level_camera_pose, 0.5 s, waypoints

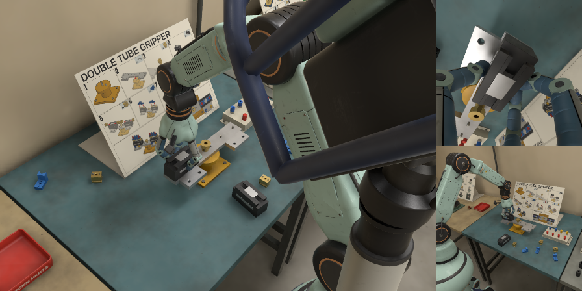R -37 790 775, 2 100 -1, -78 2 63, 28, tips 0 -35 146, 6 14 139, -6 14 139. Base. Camera 889, 6 69 72, 100 -8 0
R491698444502600499422502563028t500500500i500500500m500500500 B500500500

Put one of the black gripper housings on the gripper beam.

R491697444502600499422502563046t500491500i516506504m484506504
